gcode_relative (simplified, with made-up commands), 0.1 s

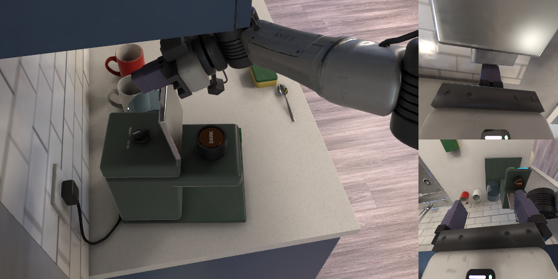R 472 -212 1444, 0 0 -100, 0 100 0, 94. L 712 -74 1312, 93 -1 -38, 1 100 0, 0. Camera 683 412 1791, -9 -59 -80, -98 17 -1

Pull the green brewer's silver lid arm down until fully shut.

T2 G91 G1 X-2.8 Y0.3 Z-2.1 A-0.4 B0.7 C0.0 S0.0
